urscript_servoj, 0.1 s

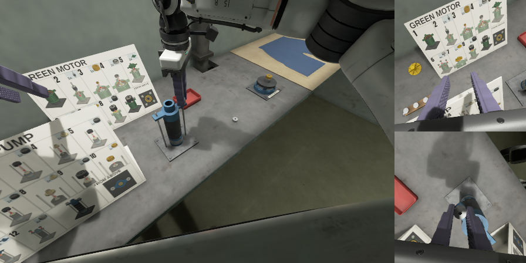R joints 104 8 -97 67 -76 91 167, 527 -22 215, 0 0 -100, -94 33 0, 24. L joints 97 70 -63 127 -100 100 62, 455 314 333, 56 9 -82, 15 -99 0, 43. Torso joints 387. Base. Camera 144 -12 528, 60 -10 -79, -16 -99 0
servoj([1.8136, 0.1468, -1.6916, 1.1730, -1.3191, 1.5819, 2.9211]) # right
rq_move(208) # right
servoj([1.6942, 1.2181, -1.1080, 2.2250, -1.7428, 1.7451, 1.0748]) # left
rq_move(169) # left
set_torso([0.387])
set_base([0.000, 0.000, 0.0000])

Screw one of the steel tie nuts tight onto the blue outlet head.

servoj([1.8133, 0.1464, -1.6913, 1.1715, -1.3186, 1.5826, 2.9193]) # right
rq_move(177) # right
set_base([0.000, 0.000, -0.0003])
